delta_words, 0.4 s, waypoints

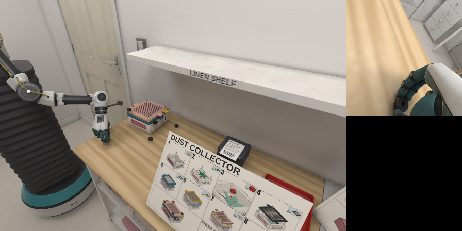R -371 628 729, 1 100 -1, 10 -1 -99, 23, tips 16 31 122, 23 68 124, 6 69 124, -10 40 64, -21 39 58. Base. Camera 647, -1 55 83, 100 1 0

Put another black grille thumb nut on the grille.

R near 1 tipaway 0 open 5t499496502i501501501m500500502r500500502l500500502 B500500500
